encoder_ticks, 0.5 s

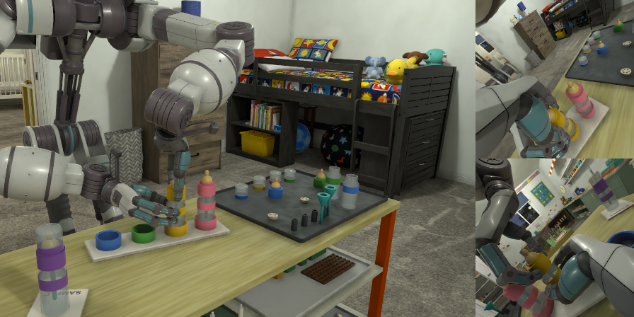R joints 41 45 -70 113 130 53 -2, 616 -62 75, 64 73 -25, 75 -66 0, 42, tips 23 26 153, 30 89 154, 6 89 154. L joints 103 8 -106 76 106 -104 -148, 623 -52 132, 0 0 -100, 80 -61 0, 41, tips 22 -25 153, 31 -86 155, 6 -87 155. Torso joints 499. Base. Camera 1442 -705 509, -66 70 -27, 72 69 4
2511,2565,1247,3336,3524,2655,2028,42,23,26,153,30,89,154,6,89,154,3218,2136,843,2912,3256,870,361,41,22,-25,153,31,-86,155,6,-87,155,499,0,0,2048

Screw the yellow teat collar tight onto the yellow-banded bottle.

2510,2564,1246,3334,3521,2654,2030,27,24,62,142,29,65,148,6,78,151,3214,2144,847,2901,3288,890,417,52,22,-19,153,31,-94,154,6,-95,155,500,0,0,2048
